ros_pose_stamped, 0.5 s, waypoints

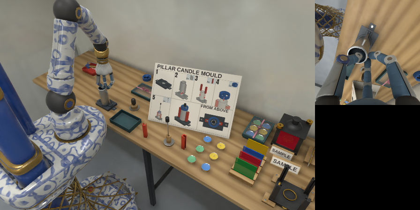R 379 137 115, -11 1 -99, 99 -6 -11, 7, tips 0 -13 147, 9 5 145, -9 5 146. Base. Camera -268 -789 885, 58 50 -65, 62 -79 -5
pose: {position: {x: 0.3790, y: 0.1366, z: 0.1155}, orientation: {x: -0.728, y: -0.683, z: 0.038, w: 0.042}}
gripper: {position: 0.0067}
thumb: {thumb_x: 0.0000, thumb_y: -0.0130, thumb_z: 0.1467}
index: {index_x: 0.0094, index_y: 0.0049, index_z: 0.1454}
middle: {middle_x: -0.0089, middle_y: 0.0055, middle_z: 0.1457}
base: {forward: 0.0000, left: 0.0000, turn_left: 0.000}

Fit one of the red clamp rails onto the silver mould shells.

pose: {position: {x: 0.3788, y: 0.1364, z: 0.1283}, orientation: {x: -0.728, y: -0.683, z: 0.038, w: 0.042}}
gripper: {position: 0.0289}
thumb: {thumb_x: 0.0000, thumb_y: -0.0229, thumb_z: 0.1467}
index: {index_x: 0.0203, index_y: 0.0112, index_z: 0.1465}
middle: {middle_x: -0.0200, middle_y: 0.0117, middle_z: 0.1466}
base: {forward: 0.0001, left: -0.0001, turn_left: 0.000}
